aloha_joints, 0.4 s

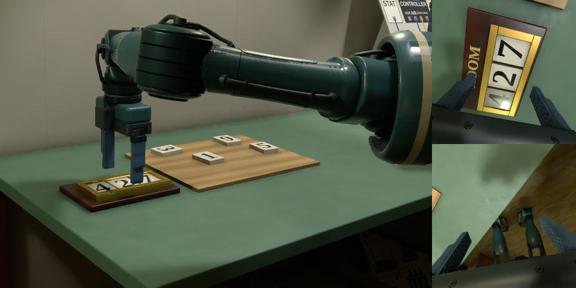R joints 132 10 -100 77 -50 97 -114, 417 4 280, 0 0 -100, 0 -100 0, 110. L joints 65 111 -71 94 98 -85 -67, 245 630 50, -1 0 -100, -77 -64 0, 87. Torso joints 260. Base. Camera -773 468 385, 96 0 -27, 1 -100 5
[1.140, 1.946, -1.243, 1.634, 1.716, -1.492, -1.173, 0.79, 2.295, 0.167, -1.744, 1.342, -0.868, 1.699, -1.984, 1.00, 0.260, 0.000, 0.000, 0.000]

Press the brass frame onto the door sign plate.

[1.186, 2.007, -1.095, 1.747, 1.747, -1.670, -1.094, 0.79, 2.297, 0.166, -1.744, 1.339, -0.867, 1.701, -1.985, 1.00, 0.259, 0.000, 0.000, 0.000]
